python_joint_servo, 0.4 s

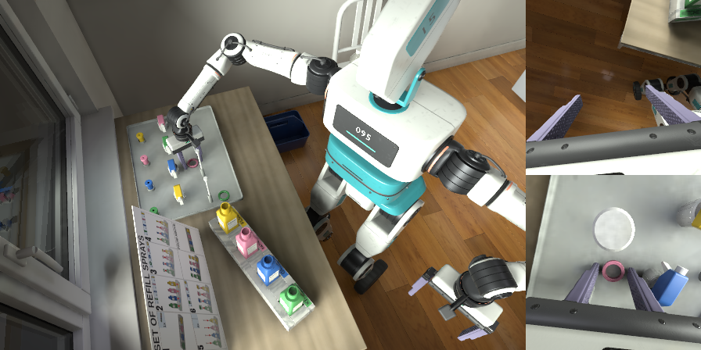R joints 89 74 -118 79 -84 61 102, 416 -539 17, 0 0 -100, 99 -14 0, 58. L joints 114 94 -96 126 -80 106 -147, 300 410 253, 0 0 -100, 0 -100 0, 128. Torso joints 345. Base. Camera 743 298 1168, -36 -43 -83, -75 66 -2
right.servo_j([1.548, 1.296, -2.058, 1.379, -1.473, 1.071, 1.773])
right.gripper.move(0.058)
left.servo_j([1.997, 1.642, -1.672, 2.198, -1.400, 1.848, -2.559])
left.gripper.move(0.128)
torso.move(0.345)
base.move(0.000, 0.000, 0.000)

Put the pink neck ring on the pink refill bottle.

right.servo_j([1.548, 1.297, -2.057, 1.381, -1.474, 1.071, 1.774])
right.gripper.move(0.018)
base.move(0.000, 0.000, 0.001)
